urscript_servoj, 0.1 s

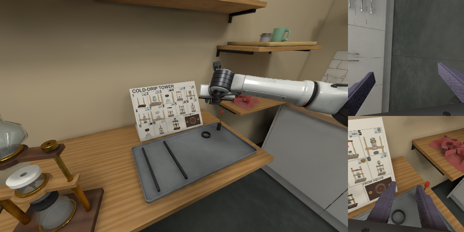R joints 109 61 -104 101 -134 78 80, 626 -458 1122, 66 -48 -58, -59 -81 0, 40. L joints -54 4 -24 46 103 -44 -83, -319 -28 602, -19 -84 -50, -20 54 -82, 128. Torso joints 387. Base. Head -24 30. Camera 153 -37 1381, 79 -36 -50, -41 -91 0
servoj([1.9045, 1.0685, -1.8089, 1.7556, -2.3378, 1.3700, 1.3891]) # right
rq_move(175) # right
servoj([-0.9461, 0.0742, -0.4259, 0.8003, 1.8051, -0.7638, -1.4521]) # left
rq_move(0) # left
set_torso([0.387])
set_base([0.000, 0.000, 0.0000])
set_head([-0.4249, 0.5201])

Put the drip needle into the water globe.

servoj([1.8707, 1.1264, -1.8213, 1.6509, -2.3518, 1.2283, 1.2997]) # right
servoj([-0.9472, 0.0748, -0.4265, 0.8026, 1.8043, -0.7629, -1.4503]) # left
set_base([0.000, 0.000, 0.0003])
set_head([-0.4227, 0.5213])
